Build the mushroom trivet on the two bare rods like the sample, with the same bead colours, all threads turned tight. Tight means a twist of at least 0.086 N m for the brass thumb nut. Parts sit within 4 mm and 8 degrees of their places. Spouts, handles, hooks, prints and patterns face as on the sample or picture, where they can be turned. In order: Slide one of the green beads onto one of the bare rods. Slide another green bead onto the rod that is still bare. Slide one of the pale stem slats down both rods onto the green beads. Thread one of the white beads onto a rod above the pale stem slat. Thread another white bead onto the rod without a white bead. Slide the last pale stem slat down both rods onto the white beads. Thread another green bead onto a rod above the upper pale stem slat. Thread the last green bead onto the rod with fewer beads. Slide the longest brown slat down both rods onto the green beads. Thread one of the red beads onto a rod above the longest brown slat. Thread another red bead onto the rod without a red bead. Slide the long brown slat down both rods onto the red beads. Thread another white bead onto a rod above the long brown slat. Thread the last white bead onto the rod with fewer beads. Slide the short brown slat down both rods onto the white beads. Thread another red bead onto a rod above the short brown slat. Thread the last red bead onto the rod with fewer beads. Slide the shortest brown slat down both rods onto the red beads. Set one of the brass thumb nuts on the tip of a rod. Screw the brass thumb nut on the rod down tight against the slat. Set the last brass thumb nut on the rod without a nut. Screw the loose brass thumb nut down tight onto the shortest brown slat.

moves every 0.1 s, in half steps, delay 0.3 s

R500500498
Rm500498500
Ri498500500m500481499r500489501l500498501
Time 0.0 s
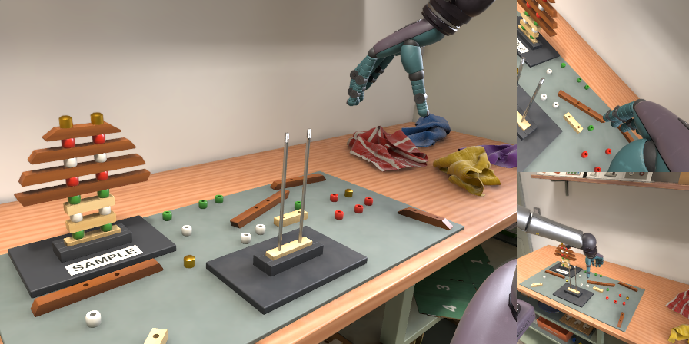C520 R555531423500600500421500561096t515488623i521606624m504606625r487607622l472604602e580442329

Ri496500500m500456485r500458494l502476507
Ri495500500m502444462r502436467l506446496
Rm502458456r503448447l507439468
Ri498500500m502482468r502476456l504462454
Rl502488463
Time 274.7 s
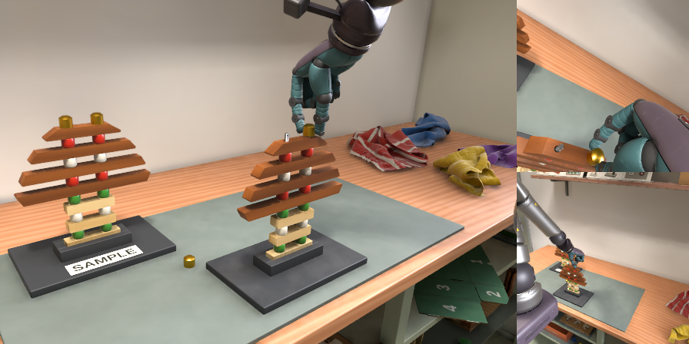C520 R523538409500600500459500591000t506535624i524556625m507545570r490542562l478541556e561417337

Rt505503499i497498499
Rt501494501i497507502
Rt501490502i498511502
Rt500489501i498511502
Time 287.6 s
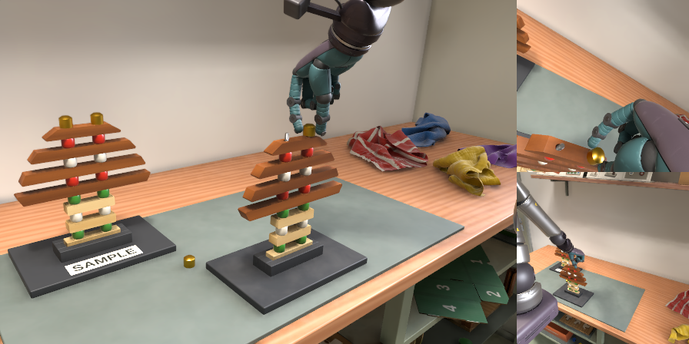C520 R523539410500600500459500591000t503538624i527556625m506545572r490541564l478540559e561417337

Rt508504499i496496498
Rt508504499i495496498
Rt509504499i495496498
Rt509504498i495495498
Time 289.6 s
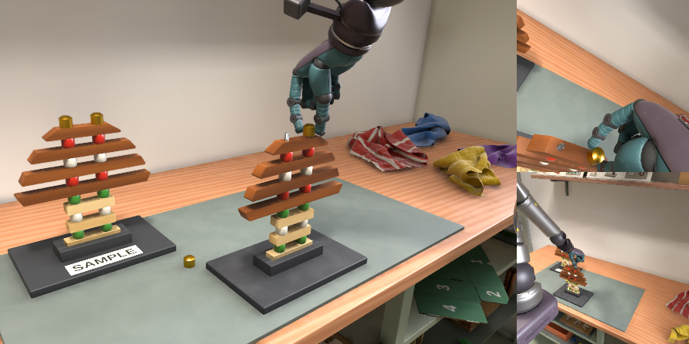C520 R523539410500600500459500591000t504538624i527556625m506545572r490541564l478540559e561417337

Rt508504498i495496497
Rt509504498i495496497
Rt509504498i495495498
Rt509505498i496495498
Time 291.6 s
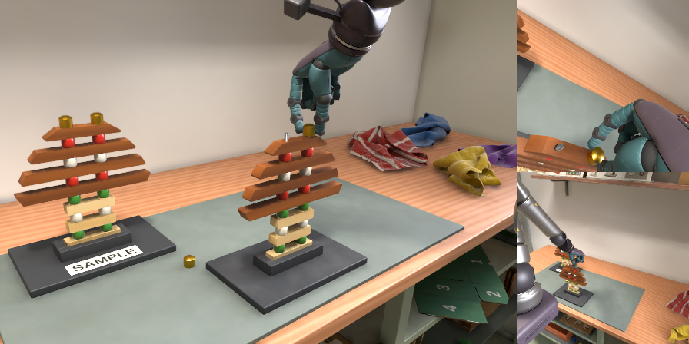C520 R523539410500600500459500591000t504538624i527556625m506545572r490541564l478540559e560417337

Rt508503498i495496497
Rt509503498i495496497
Rt509504498i495495498
Rt506503499i496497499
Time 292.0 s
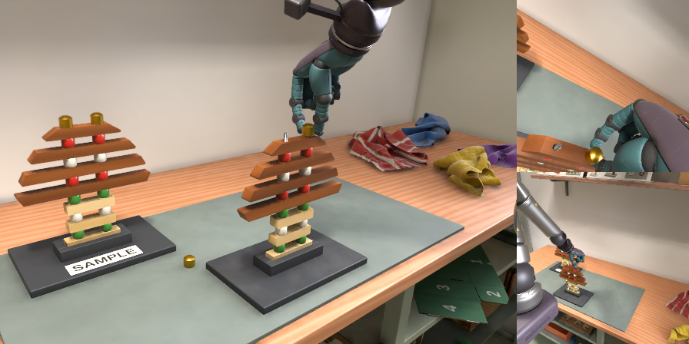C520 R523539410500600500459500591000t507537624i524557625m506545572r490541564l478540559e561417337

Rt506503499
Rt503494501i498506501
Rt502491501i498510501
Rt501490501i499510501
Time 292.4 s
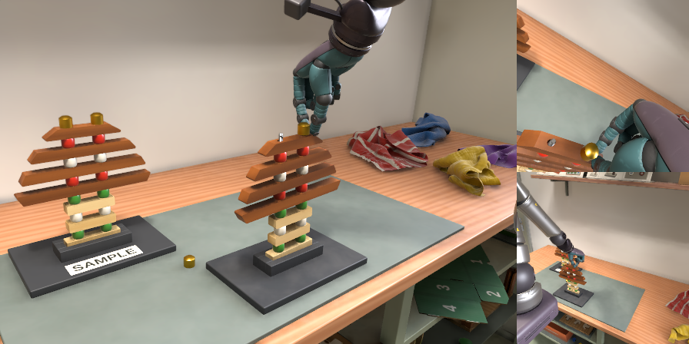C520 R523539410500600500459500591000t514538623i517555624m506545572r490541564l478540559e560417337

Rt498493501i503506501
Rt491498501i508501501
Rt487504500i512496500
Rt487507500i511494500
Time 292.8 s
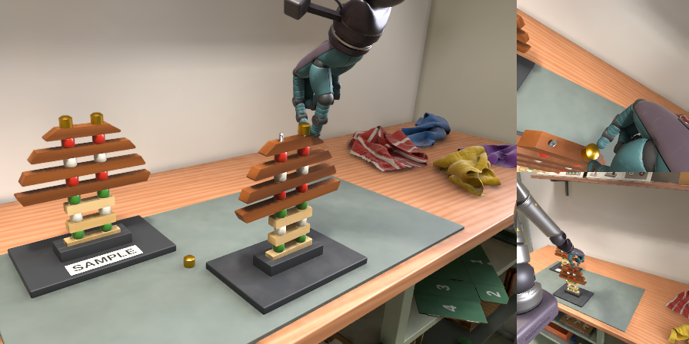C520 R523539410500600500459500591010t516530624i515564625m506545572r490541564l478540559e560417337

Rt494508499i506493499
Rt501508500i499492499
Rt507509499i495491498
Rt509506500
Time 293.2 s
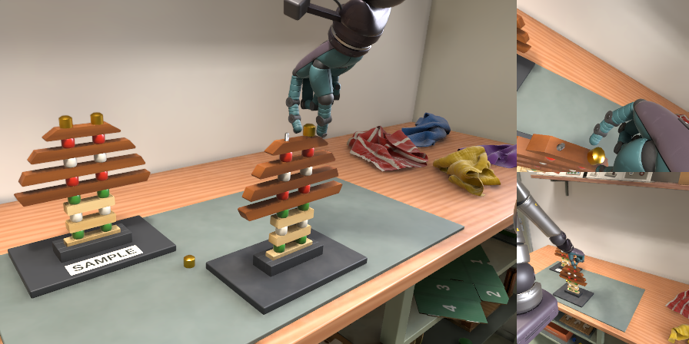C520 R523539410500600500459500591005t502533624i529561625m506545572r490541564l478540559e560417337

Ri496495499
Rt507503499i496495498
Rt507503499i496495498
Rt508503498i496495497
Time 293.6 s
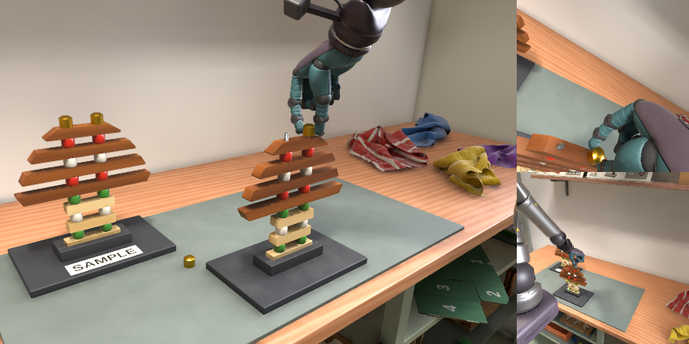C520 R523539410500600500459500591000t505538624i527556625m506545572r490541564l478540559e560417337

Rt509504498i495496497
Rt509504498i495496498
Rt508504499i496496499
Ri497498500
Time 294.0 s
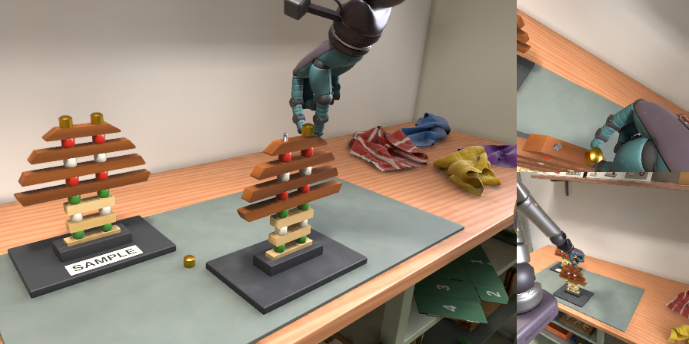C520 R523539410500600500459500591000t508536624i523557625m506545572r490541564l478540559e560417337

Rt503494501i497506501
Rt502492501i498508501
Rt501490501i498511501
Rt500493501i501507501
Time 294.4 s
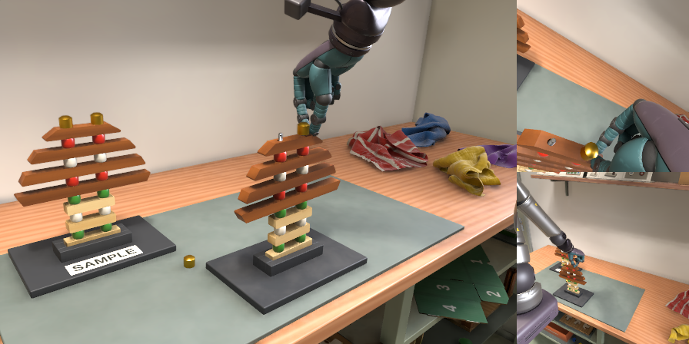C520 R523539410500600500459500591000t515538623i517555624m506545572r490541564l478540559e560417337

Rt494497500i506503500
Rt488502500i511498500
Rt486506500i512494500
Rt491507500i508493500
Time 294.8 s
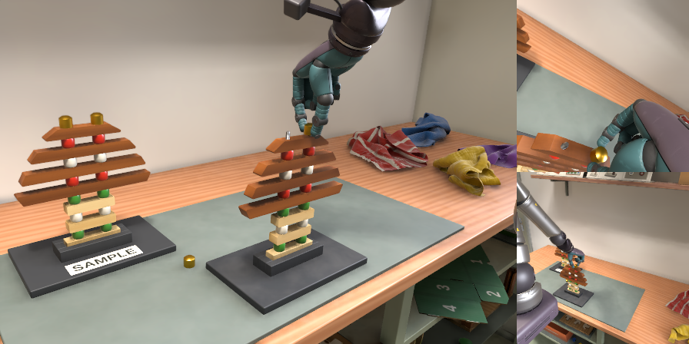C520 R523539410500600500459500591011t515529624i516565625m506545572r490541564l478540559e560417337

Rt499508500i502492499
Rt505509499i496491498
Rt508509499i495491498
Rt508505500i496495499
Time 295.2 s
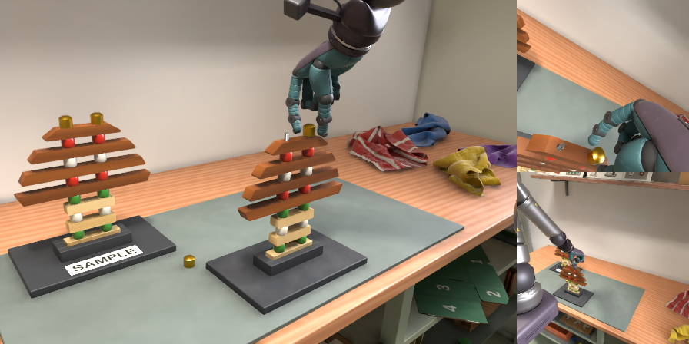C520 R523539410500600500459500591003t501534624i529559625m506545572r490541564l478540559e560417337

Ri496495498
Rt508504499i496496498
Rt508504498i495496497
Rt509504498i495496498
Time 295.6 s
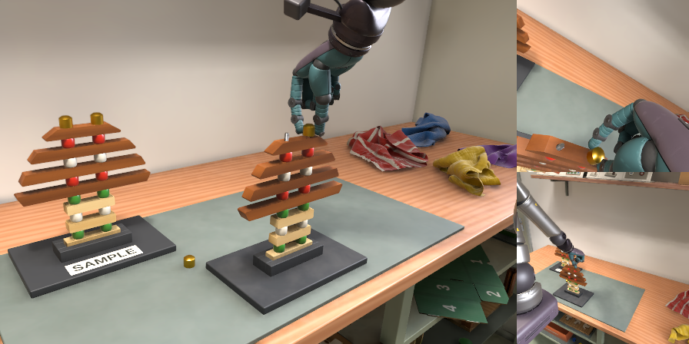C520 R523539410500600500459500591000t505538624i526556625m506545572r490541564l478540559e560417337

Rt509504498i495495498
Rt509504498i496495498
Ri497497499
Rt505503499
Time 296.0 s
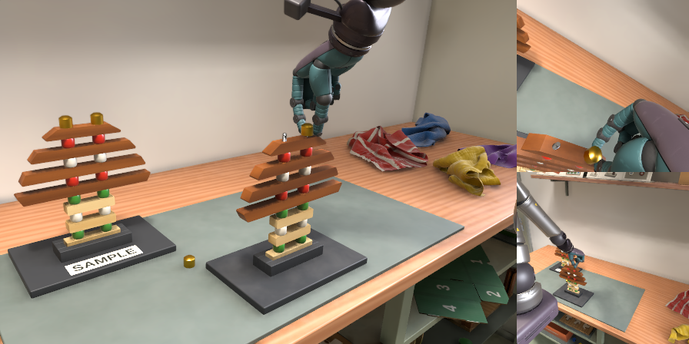C520 R523539410500600500459500591000t511538623i521556624m506545572r490541564l478540559e560417337

Rt503493501i498507501
Rt502490501i498510501
Rt501490501i499511501
Rt496494501i503506501
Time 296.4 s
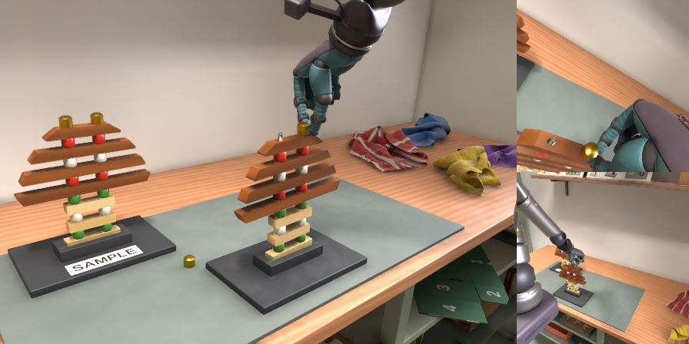C520 R523539410500600500459500591000t515538623i517555624m506545572r490541564l478540559e560417337

Rt490500500i509500500
Rt486505500i512495500
Rt488507500i511493500
Rt496507500i505493500
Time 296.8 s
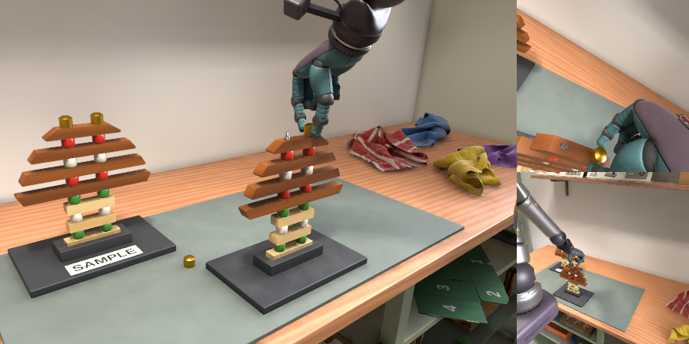C520 R523539410500600500459500591012t514528624i518566625m506545572r490541564l478540559e560417337

Rt503508500i498492499
Rt508509499i495491498
Rt508506499i495494498
hold
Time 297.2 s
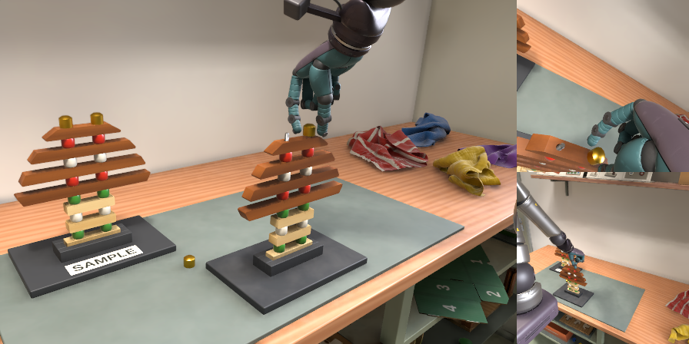C520 R523539410500600500459500591001t502535624i529558625m506545572r490541564l478540559e560417337

Rt507504499i496495498
Rt508504499i496496498
Rt508504499i495496498
Rt509504499i495496498
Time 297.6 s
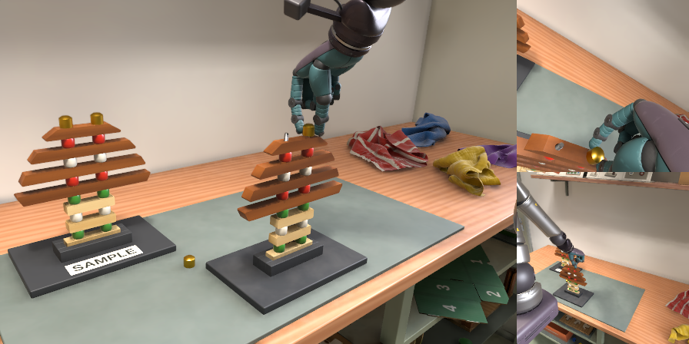C520 R523539410500600500459500591000t506537624i526556625m506545572r490541564l478540559e560417337

Rt509504498i495495498
Rt507503498i496497498
Rt505502499
Rt503494501i498506501
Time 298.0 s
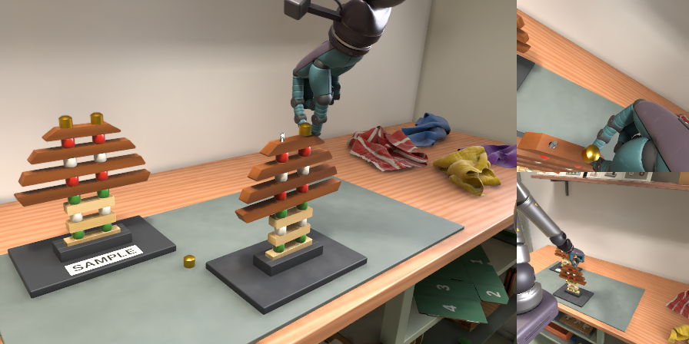C520 R523539410500600500459500591000t512539623i520555624m506545572r490541564l478540559e560417337

Rt502491501i498509502
Rt501490501i498510502
Rt499493501i502506501
Rt493498500i507502500
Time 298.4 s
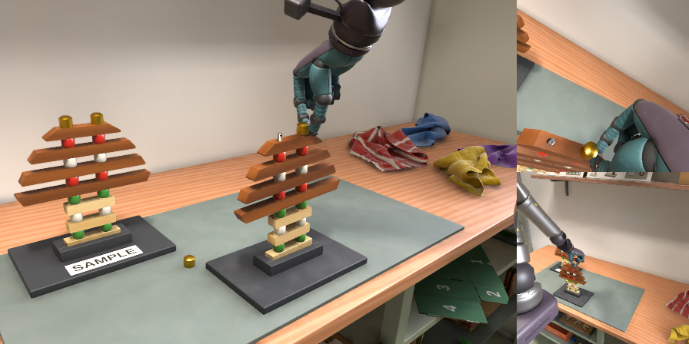C520 R523539410500600500459500591000t515537623i516557624m506545572r490541564l478540559e560417337

Rt487503500i512497500
Rt487506500i512494500
Rt493507500i507493499
Rt500508500i500492499
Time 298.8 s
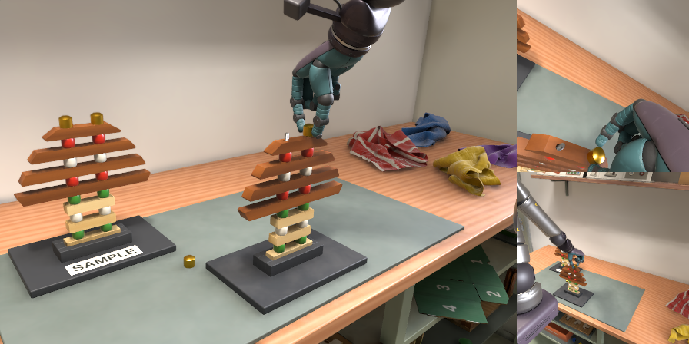C520 R523539410500600500459500591011t512528624i520565625m506545572r490541564l478540559e560417337

Rt506509499i496491498
Rt507509499i495492498
Rt507505500i496495499
Rt507504499i496495498
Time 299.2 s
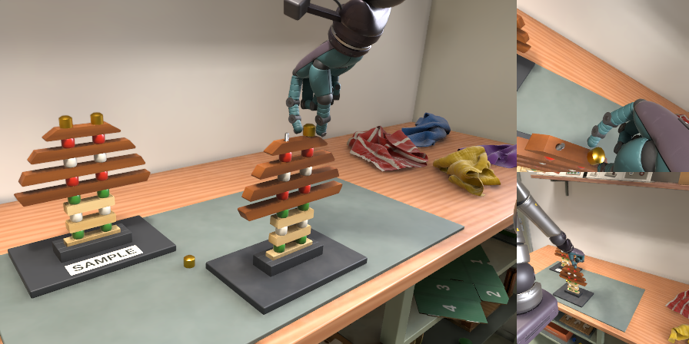C520 R523539410500600500459500591000t503537624i528556625m506545572r490541564l478540559e560417337

Rt508503499i496495498
Rt508504498i495495497
Rt509504498i495496497
Rt509504499i495496498
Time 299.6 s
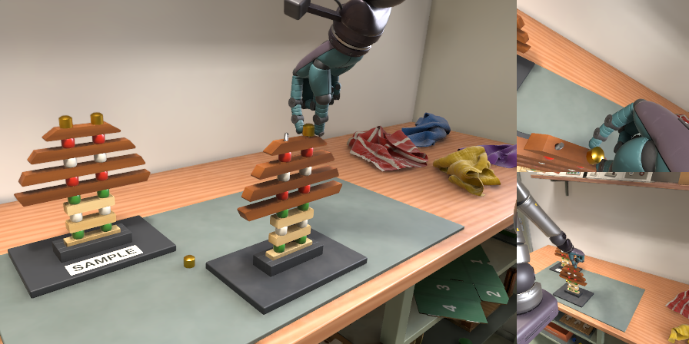C520 R523539410500600500459500591000t506537624i525556625m506545572r490541564l478540559e560417337

Rt509505498i495496498
Rt506503499
hold
Rt502492501i498507501
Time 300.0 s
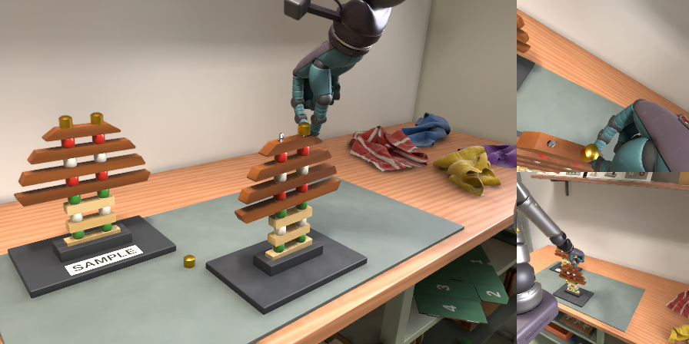C520 R523539410500600500459500591000t513538623i519555624m506545572r490541564l478540559e560417337

Rt502489501i498510501
Rt500490501i499510501
Rt495494501i504505501
Rt489501501i510499501
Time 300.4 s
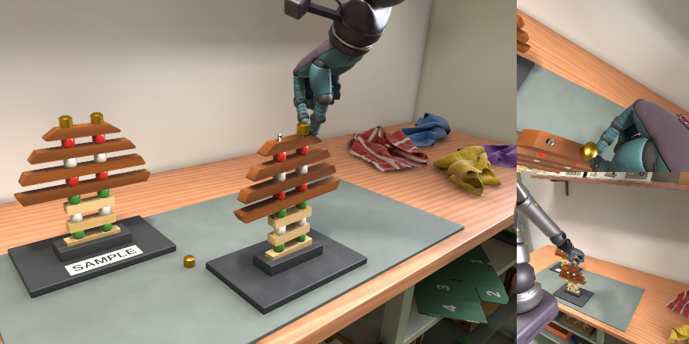C520 R523539410500600500459500591000t516536623i516558624m506545572r490541564l478540559e561417337

Rt486506500i513495500
R504500501t490508500i510493500
Rt497508499i503493499
Rt504509499i497492499
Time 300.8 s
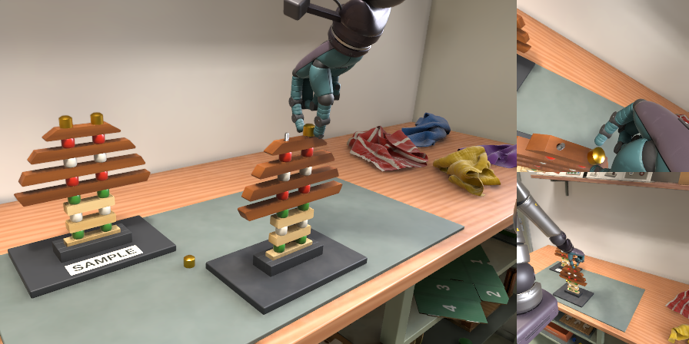C520 R523539410500600500459500591011t508529624i523564625m506545572r490541564l478540559e560417337

Rt508509499i495491498
Rt508505500i496494499
hold
Rt507503499i496495498
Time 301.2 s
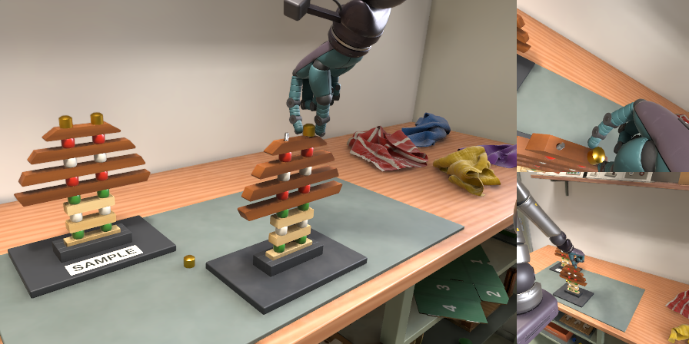C520 R523539410500600500459500591000t504538624i527556625m506545572r490541564l478540559e560417337

Rt507504499i495496498
Rt509503498i495496497
Rt509504498i495496497
Rt509504498i495495498
Rt506503499i496497499
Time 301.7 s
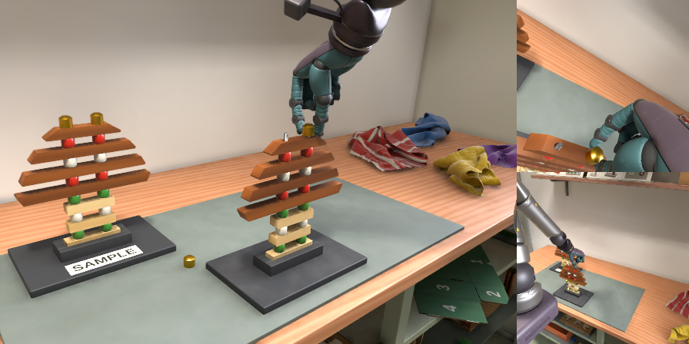C520 R523539410500600500459500591000t507537624i524557625m506545572r490541564l478540559e560417338

Rt506503499
Rt504494501i498506501
Rt502491501i498510501
Rt501490501i498511501
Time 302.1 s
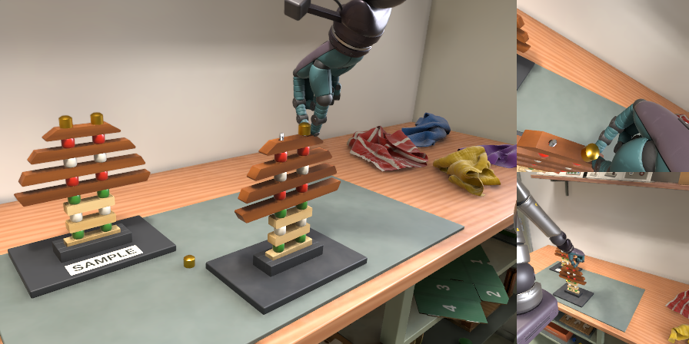C520 R523539410500600500459500591000t513538623i518555624m506545572r490541564l478540559e560417337

Rt498493501i502506501
Rt492497501i508501501
Rt488503500i513496500
Rt488507500i512494500
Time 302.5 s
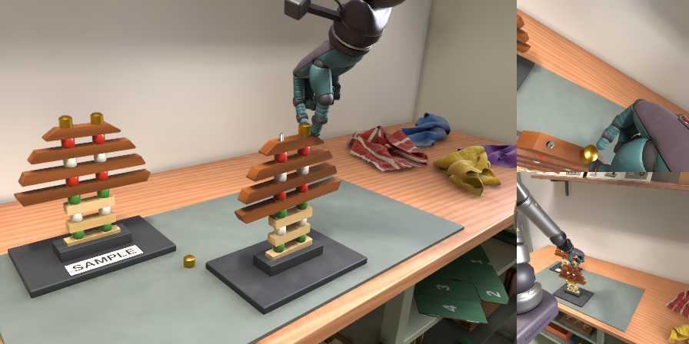C520 R523539410500600500459500591007t515532623i515563625m506545572r490541564l478540559e560417337

Rt494508500i506493500
Rt501509500i499492499
Rt507509499i495491498
Rt509506499i495493498
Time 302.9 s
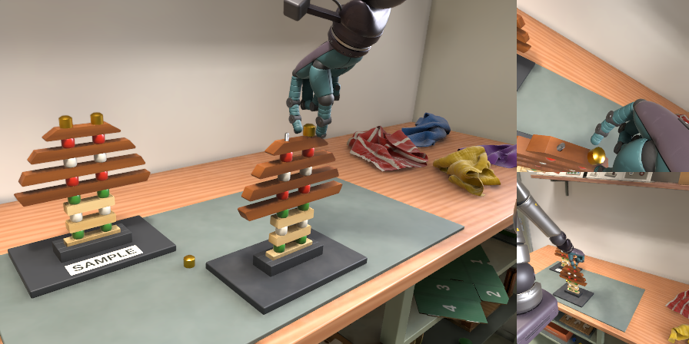C520 R523539410500600500459500591007t504531624i528562625m506545572r490541564l478540559e560417337

hold
Rt507503499i496495498
Rt507503499i496495498
Rt507503499i495496498
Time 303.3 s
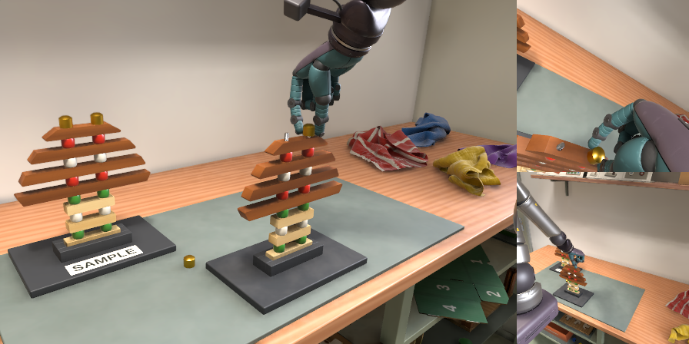C520 R523539410500600500459500591000t505538624i527556625m506545572r490541564l478540559e560417337

Rt508504499i495496498
Rt509504498i495496497
Rt507504498i496497498
Rt506503498
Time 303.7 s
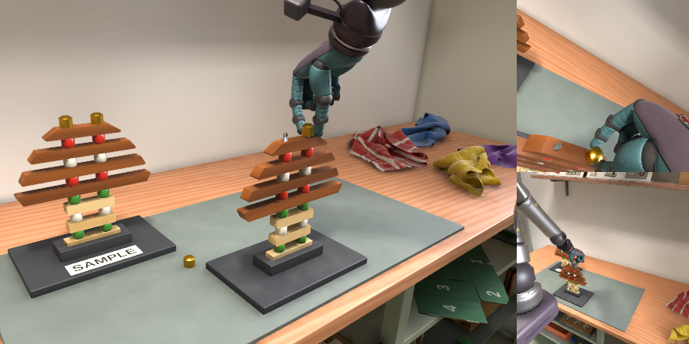C520 R523539410500600500459500591000t508537624i523557625m506545572r490541564l478540559e560417338

Rt503495501i497505502
Rt502492501i498508501
Rt502490501i498510501
Rt499493501i501507501
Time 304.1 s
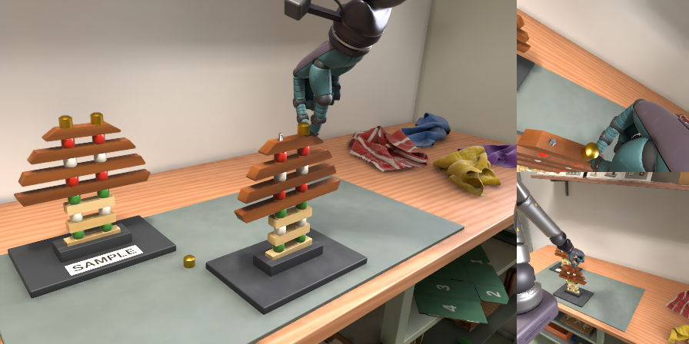C520 R523539410500600500459500591000t515538623i517556623m506545572r490541564l478540559e560417337

Rt493498500i506502500
Rt488502500i511498500
Rt487506500i513494500
Rt491507500i508493500
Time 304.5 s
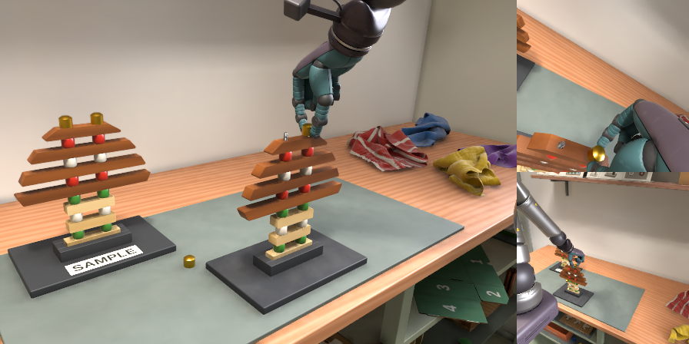C520 R523539410500600500459500591011t516529624i516565625m506545572r490541564l478540559e560417337

Rt499508500i502492499
Rt505509499i496491498
Rt508509499i495491498
Rt507505500i495495499
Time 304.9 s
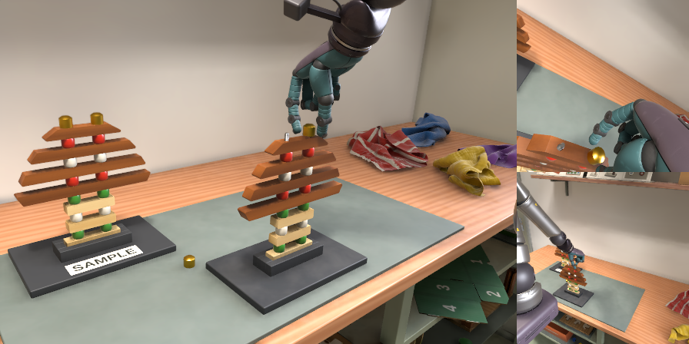C520 R523539410500600500459500591005t502532624i529560625m506545572r490541564l478540559e560417337

hold
Rt508504499i496496498
Rt508504498i496496497
Rt509504498i495496497
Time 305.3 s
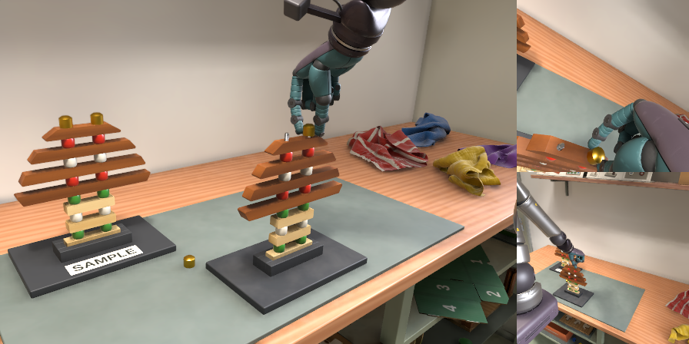C520 R523539410500600500459500591000t505538624i527556625m506545572r490541564l478540559e560417337

Rt509504498i495496498
Rt509504498i495495498
Rt506502499
Rt506503499i498497499
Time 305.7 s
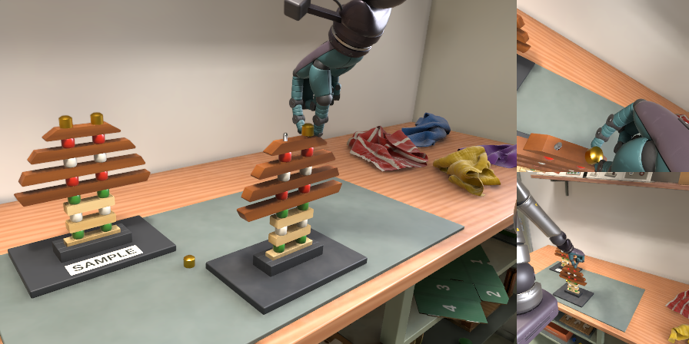C520 R523539410500600500459500591000t508537624i522557624m506545572r490541564l478540559e560417338

Rt503494501i498507501
Rt502490501i498510501
Rt501490501
Rt497493501i504505501
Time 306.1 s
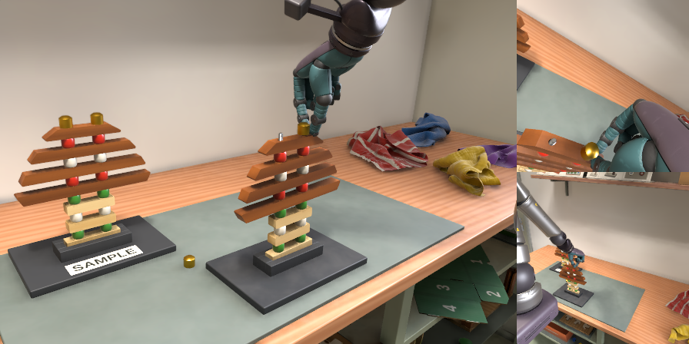C520 R523539410500600500459500591000t515538623i517555624m506545572r490541564l478540559e560417337

Rt491498501i509500501
Rt488503501i513496501
Rt489506500i511494500
Rt496508500i505493499
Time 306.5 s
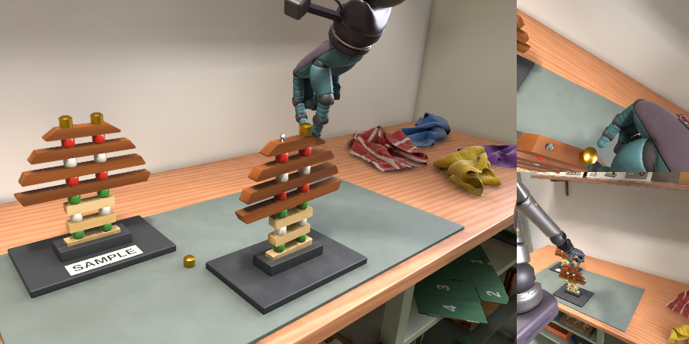C520 R523539410500600500459500591009t514530623i516565625m506545572r490541564l478540559e560417337

Rt503509499i498492498
Rt507509499i494491498
Rt508505500
hold
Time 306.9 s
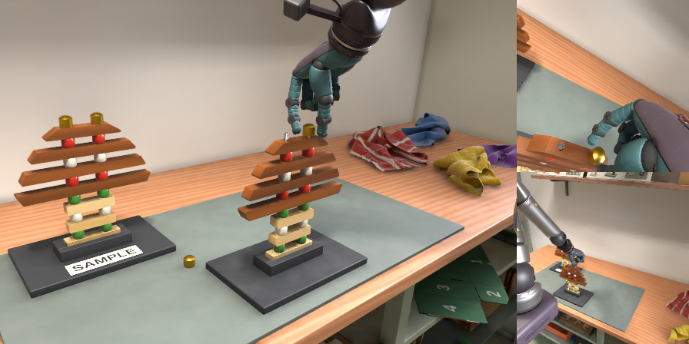C520 R523539410500600500459500591003t502534624i530559625m506545572r490541564l478540559e560417337

Rt507504499i496495498
Rt508504499i496496498
Rt508504498i495496497
Rt509504498i495496497
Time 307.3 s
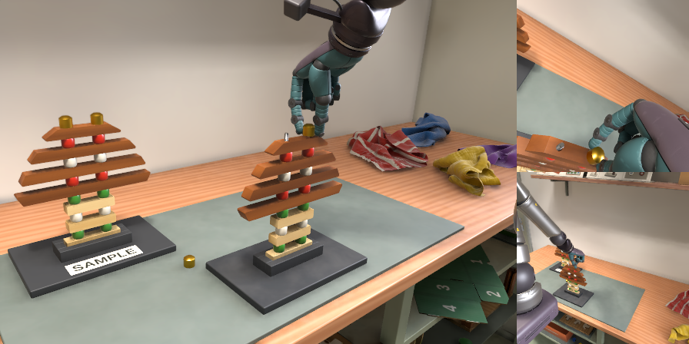C520 R523539410500600500459500591000t505537624i526556625m506545572r490541564l478540559e560417337

Rt509504498i495495498
Rt507503498i496497499
Rt506503499
Rt503494501i498506501
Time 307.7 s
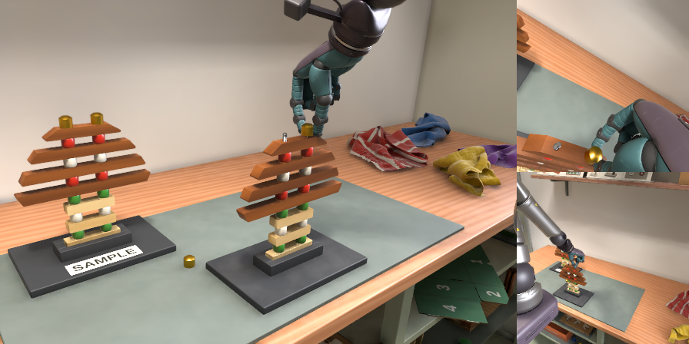C520 R523539410500600500459500591000t511538623i521556624m506545572r490541564l478540559e560417338

Rt502492501i498509501
Rt502490501i498510501
Rt499493501i501506501
Rt494496501i507502501
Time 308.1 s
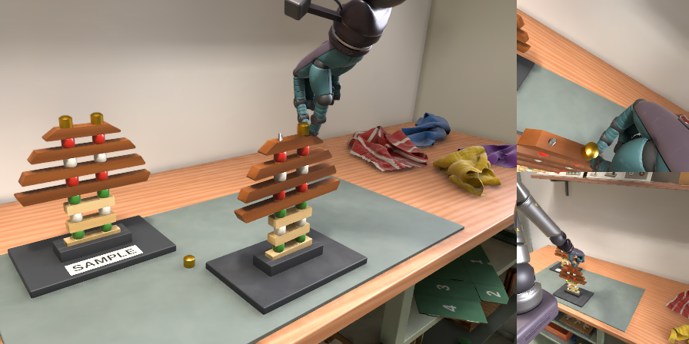C520 R523539410500600500459500591000t515538623i517556624m506545572r490541564l478540559e560417337

Rt489501501i512497501
Rt488505501i512494500
Rt493507500i507493499
Rt500508499i500492498
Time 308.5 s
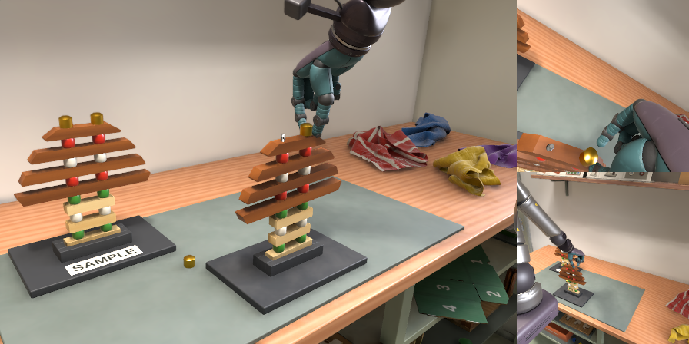C520 R523539410500600500459500591010t513530624i518565625m506545572r490541564l478540559e560417338

Rt506509499i496491498
Rt507509499i495491498
Rt507505500i496495499
Rt507504499
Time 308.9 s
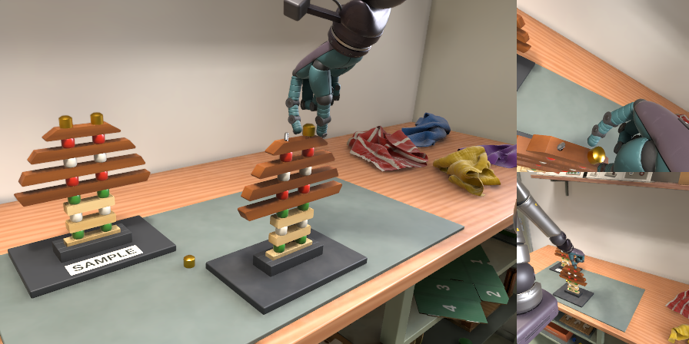C520 R523539410500600500459500591001t502535624i529558625m506545572r490541564l478540559e560417337

Rt508504499i496496498
Rt508504498i495496497
Rt509504498i495496497
Rt509504498i495495498
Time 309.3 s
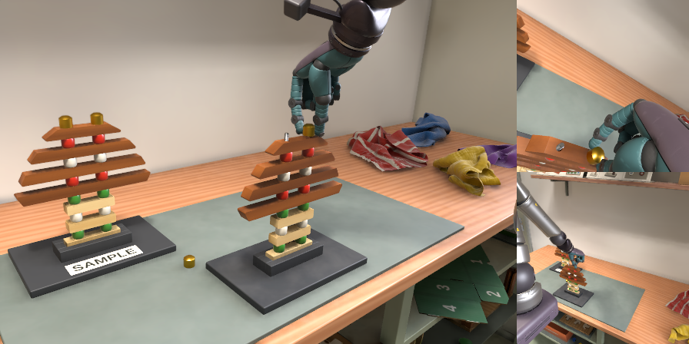C520 R523539410500600500459500591000t505537624i526556625m506545572r490541564l478540559e560417337

Rt509504498i496496498
Ri497497499
hold
Rt502493502i498507502
